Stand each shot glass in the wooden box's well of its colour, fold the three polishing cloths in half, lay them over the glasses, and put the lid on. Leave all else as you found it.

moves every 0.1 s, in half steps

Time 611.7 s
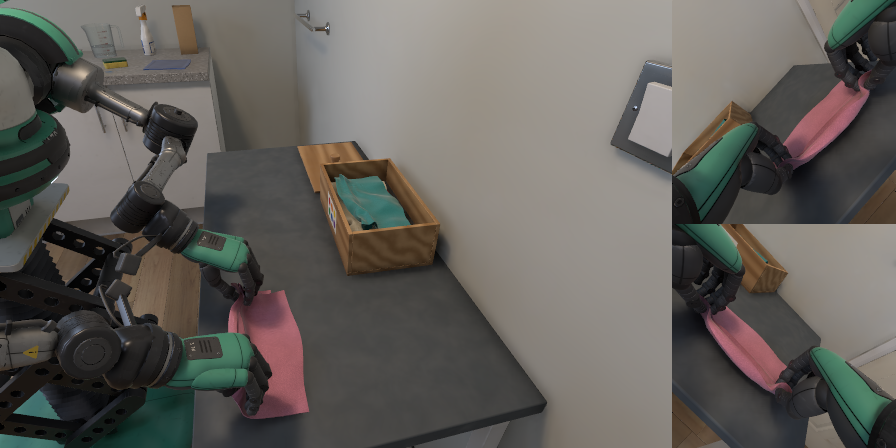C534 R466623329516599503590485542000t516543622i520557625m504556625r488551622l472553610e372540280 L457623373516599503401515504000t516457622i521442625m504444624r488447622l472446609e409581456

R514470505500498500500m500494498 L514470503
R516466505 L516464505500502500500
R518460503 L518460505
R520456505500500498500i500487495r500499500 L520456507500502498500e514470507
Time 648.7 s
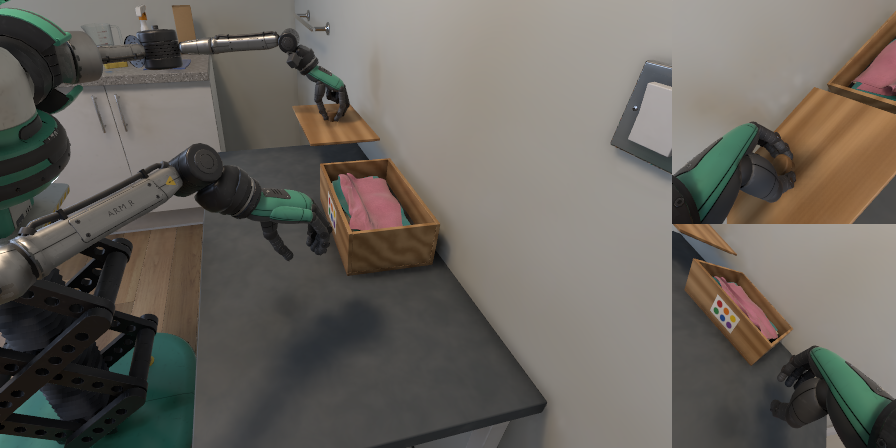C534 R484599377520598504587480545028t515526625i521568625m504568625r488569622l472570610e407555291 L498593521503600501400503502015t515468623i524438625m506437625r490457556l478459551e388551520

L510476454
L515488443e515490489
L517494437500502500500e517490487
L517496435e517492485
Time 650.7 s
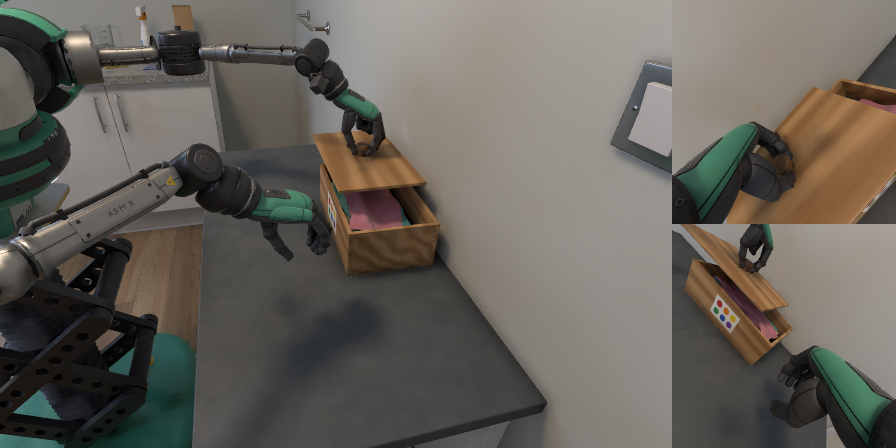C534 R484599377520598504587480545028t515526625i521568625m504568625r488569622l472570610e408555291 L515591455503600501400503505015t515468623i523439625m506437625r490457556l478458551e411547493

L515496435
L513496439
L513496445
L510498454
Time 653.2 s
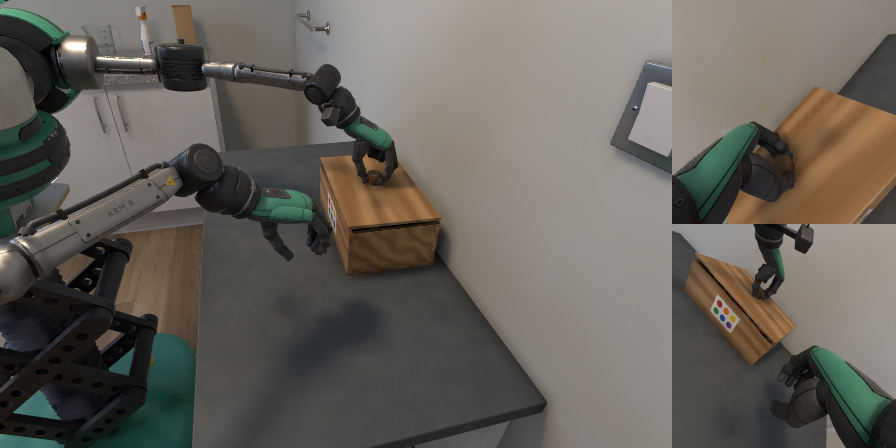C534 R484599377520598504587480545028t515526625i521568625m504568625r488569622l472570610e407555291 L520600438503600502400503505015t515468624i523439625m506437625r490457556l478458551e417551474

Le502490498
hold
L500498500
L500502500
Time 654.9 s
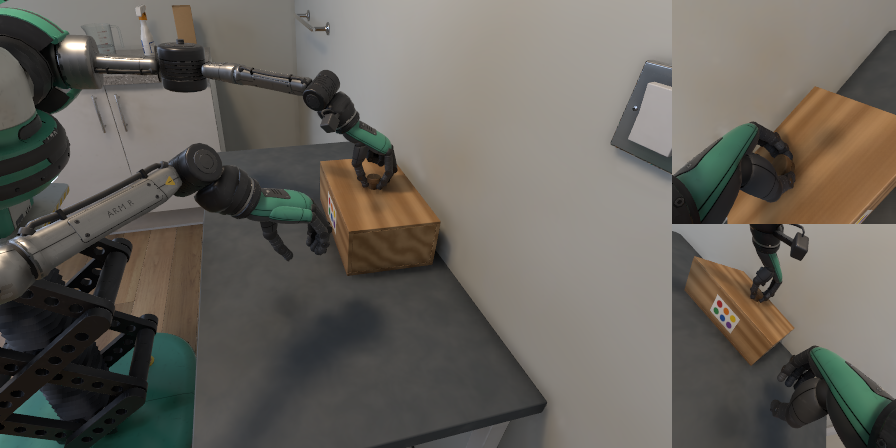C534 R484598377520598504587480545028t515526625i521568625m504568625r488569622l472570610e407555291 L520602438503600503400503504015t514468623i523439625m506437625r490457556l478458551e417551474

L500506500
hold
hold
Rt500498500i500502500m500502500r500502500l500502500 L500504502t501490497i499506498m500506498
Rt500493500i500507500m500507500r500507500l500508500 L500502502t500496499i500502499m500502499
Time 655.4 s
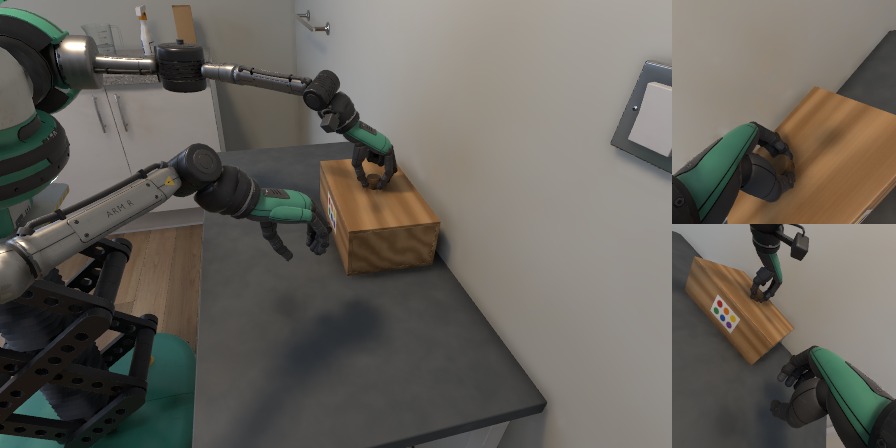C534 R484598377520598504587480545028t515525625i521568625m504568625r488569622l472571610e407555291 L520602438503600503400503504015t514468623i523439625m506437625r490457556l478458551e417551474

Rt500487500i500513500m500512500r500512500l500513500 L500500502t500501500i500499500m500499500
Rt500483500i500516500m500516500r500513500l500516499 L500498500t500501500i500499500m500499500
Rt500482500i500517500m500517500r500515500l501513499 L500496500t500502500i500498500m500498500
Rt500482500i500517500m500518500r500518500l501512497 Lt500503500i500498500m500498500
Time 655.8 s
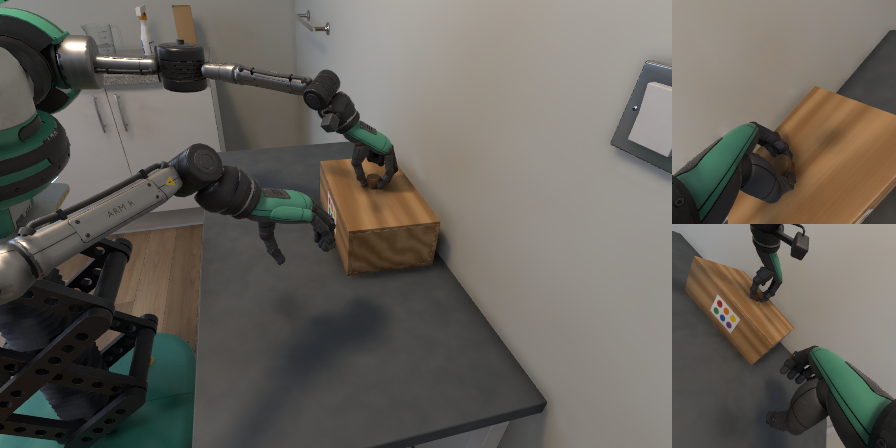C534 R484599377520598504587480545062t514508625i521586626m504585626r488584622l472588609e407555291 L520602438503600503400503504019t514470624i524437625m506435625r490457556l478458551e417551474

Rt501487500i500513500m500513500r500514500l501509497 L500494500t500506500i500493500m500494500r500501501l500501501
Rr500509500l500507497 L500492500t500513500i500488500m500489500r500503503l500500503
R498498500 L498492500t501517500i500484500m500485500r500502506l500501504
R498498498 L498492500t501519500i500482500m500483500r500501504l501503504
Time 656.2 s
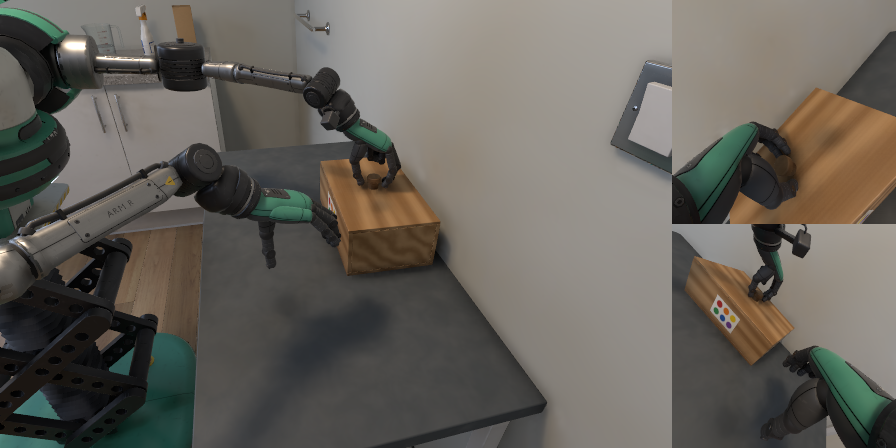C534 R484598377520598504587480545088t515495625i521599626m504598626r488598622l473598606e407555291 L520601438503600503400503504042t514482624i524425625m506424625r490460559l478459554e417551474

R496496498 L500490500t500518500i500482500m500482500r500500503l501502505
R496496498 L500486500t500517500i500486500m500483500r500500502l500500503
R494494496 L500476500i500489500r500500502l500500503
R494494496 L500464500r500500502
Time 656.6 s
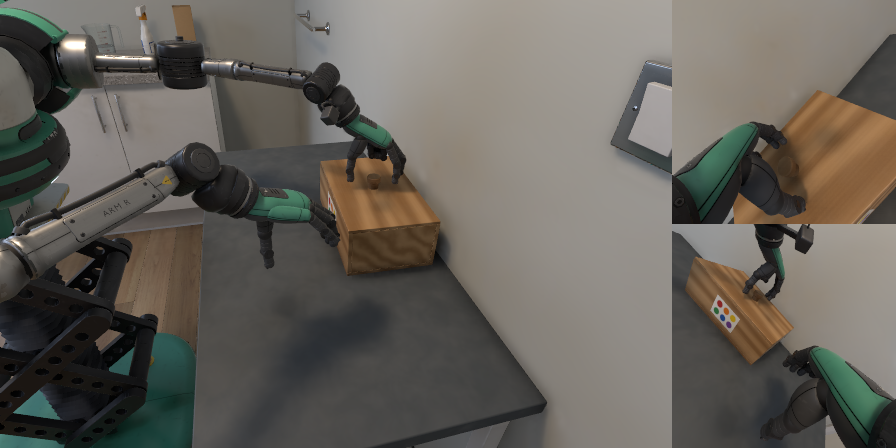C534 R483598376520598504587480545088t515495625i521599626m504598626r488599622l472599605e407554290 L520598438503600503400503504083t515502624i524405625m506403625r490460563l478460558e417550475

R492492496 L498452500i500496500r500500502
R492492494 L494444502r500500502l501500501
R492492492 L482446507r500500502
R490490493 L467454510
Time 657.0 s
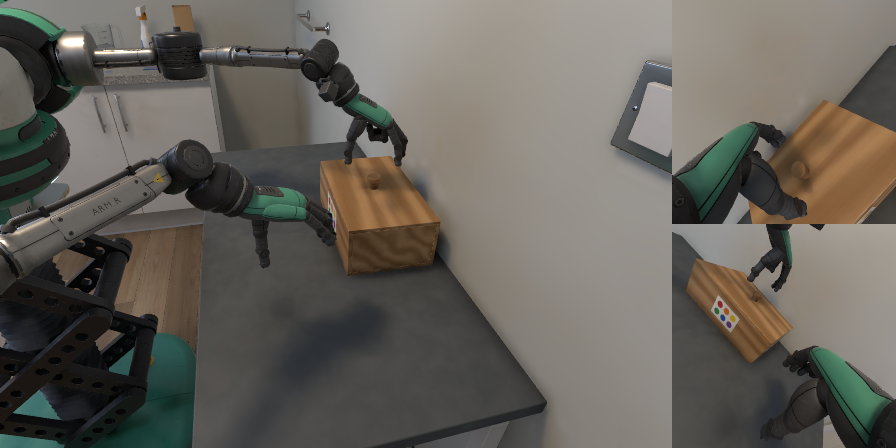C534 R482596375520598504587480545088t515495625i521599626m504598626r488599622l472599605e405553289 L518587439503600503400503504088t515505624i524401625m506402625r490460565l479461560e416545477

R490490493 L449470519e478482571
R490490493 L435482525e472484581
R490490491 L427492526
R490490491 L427494526
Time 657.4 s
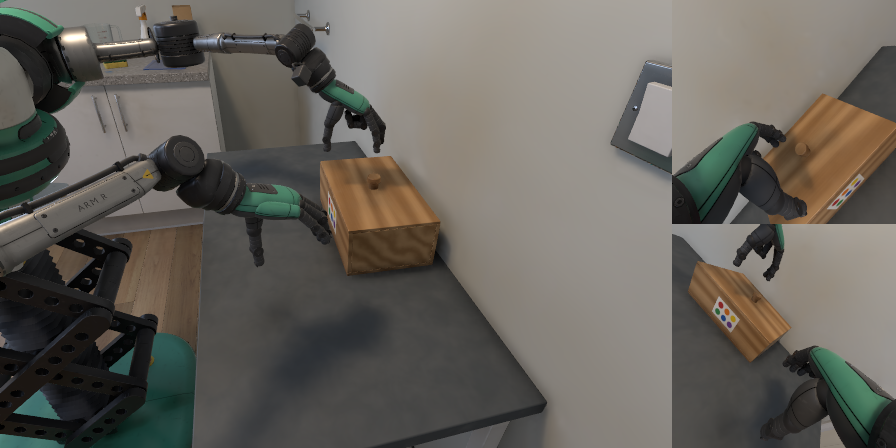C534 R480594373520598504587480545088t515495625i521599626m504598626r488599622l472599605e402551288 L506583443504600503400504504088t515505624i524401625m506402625r490460566l479461560e411542493

R490492491 L427496526
R492492494 L427494526
R492490494 L425494526
R492490494 L427494526e455494556
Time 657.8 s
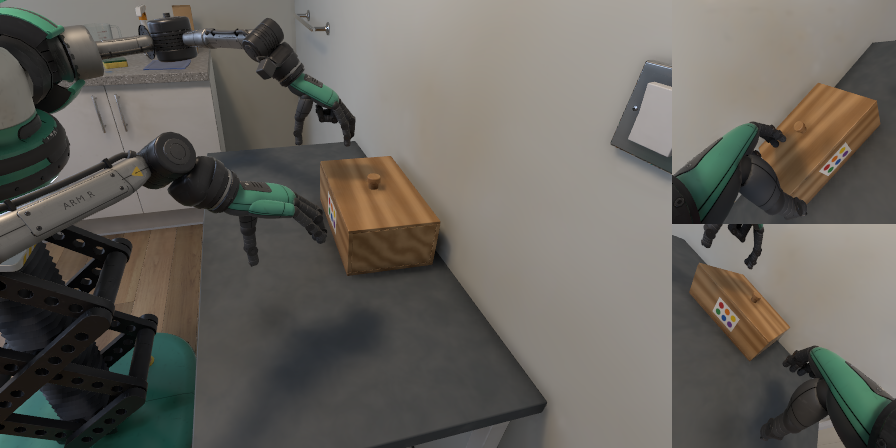C534 R478593372520598504587480545088t515495625i521599626m504598626r488599622l472599605e400550287 L490582449504600503400504504088t515505624i524401625m506402625r490460566l479461560e402543507

R492492494 L431496526e455494550
R492494496 L439496523e460496540
R494494496 L449494517e466496530
R496496496 L459498514
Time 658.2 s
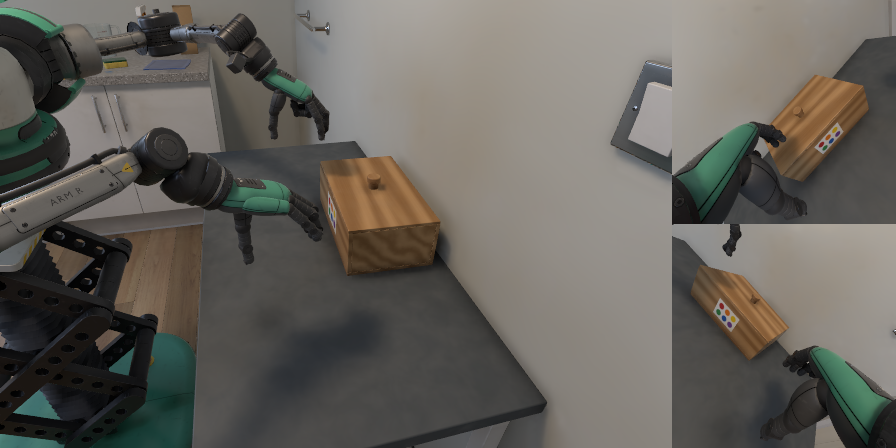C534 R476591371520598504587480545088t515495625i521599626m504598626r488599622l472599605e398549286 L477581454503600503400503504088t515505624i524401625m506402625r490460566l479461560e393542516

R498498496 L474498509
R498498498 L486498505
L494498502
hold
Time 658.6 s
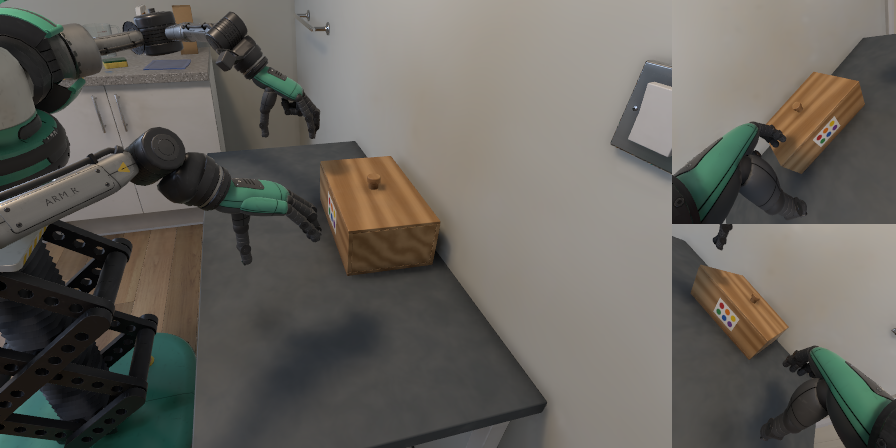C534 R476591370520598504587480545088t515495625i521599626m504598626r488599622l472599605e398549286 L473581455503600503400503504088t515505624i524401625m506402625r490460566l479461560e390542518

L498500500
hold
hold
hold
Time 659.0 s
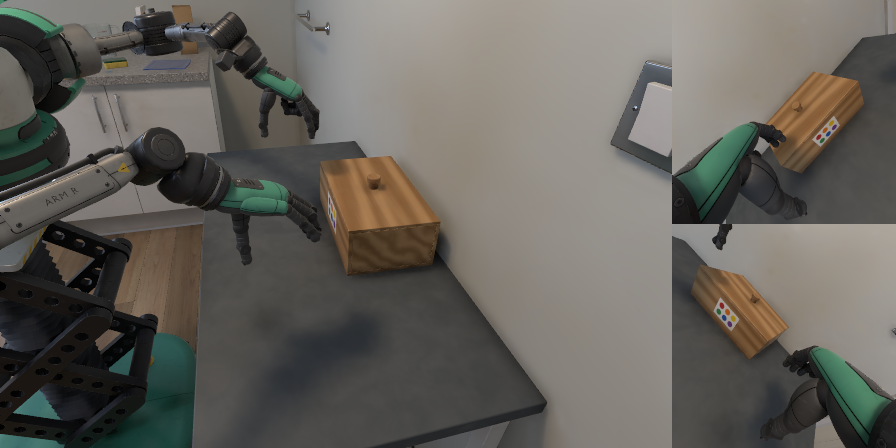C534 R476591370520598504587480545088t515495625i521599626m504598626r488599622l472599605e398549286 L473581455503600503400503504088t515505624i524401625m506402625r490460566l479461560e390542518

hold
hold
hold
hold
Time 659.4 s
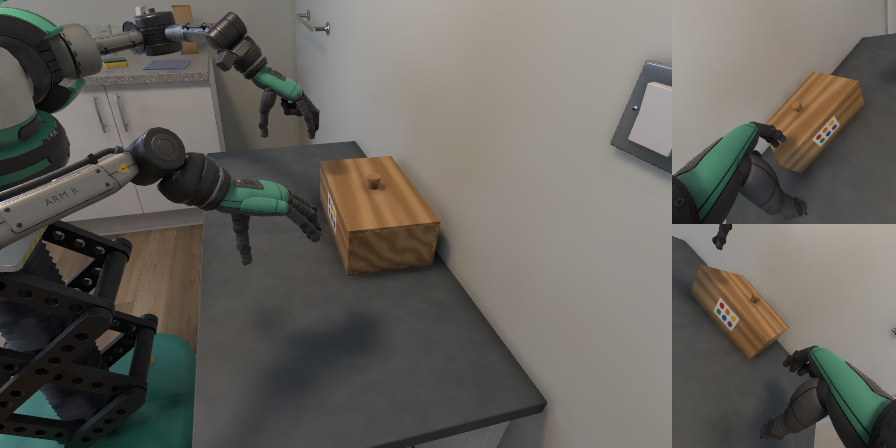C534 R476591370520598504587480545088t515495625i521599626m504598626r488599622l472599605e398549286 L473581455503600503400502504088t515505624i524401625m506402625r490460566l479461560e390542518

done
